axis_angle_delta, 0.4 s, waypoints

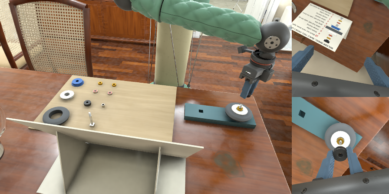R 833 205 140, 0 0 -100, -63 78 0, 27. L 934 77 512, 30 -33 -90, 5 94 -33, 110. Camera 1414 -126 578, -77 -4 -64, -7 100 1

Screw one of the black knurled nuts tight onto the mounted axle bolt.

right position: -0.1 0.0 -1.0; gripper: 2.0
left position: 0.0 0.0 0.0
